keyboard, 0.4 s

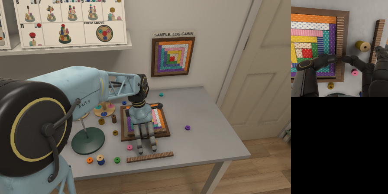R -1 648 531, 14 99 -4, 13 -6 -99, 10, tips 0 -19 158, 30 109 168, 0 15 161, -30 109 168. Camera 679, 0 63 78, 100 -1 0

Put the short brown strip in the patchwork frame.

> a1 f5 w2 j1 x10
